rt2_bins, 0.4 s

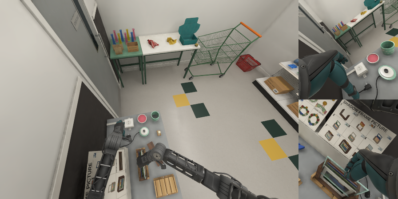R 201 35 222, -7 6 -100, -17 98 7, 0, tips 16 40 124, 22 55 125, 4 53 125, -12 49 122. L 437 144 302, 0 0 -100, -100 0 0, 96, tips 15 12 123, 21 -106 124, 4 -106 125, -13 -107 122. Base. Camera 226 -13 1066, 50 -9 -86, -19 -98 0

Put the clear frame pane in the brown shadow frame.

0 127 127 89 128 128 128 255 128 128 128 128 128 128 128 128 128 128 128 128 128 128 128 128 128 128 0 128 128 128 128 128 128 128 128 128 128 128 128 128 128 128
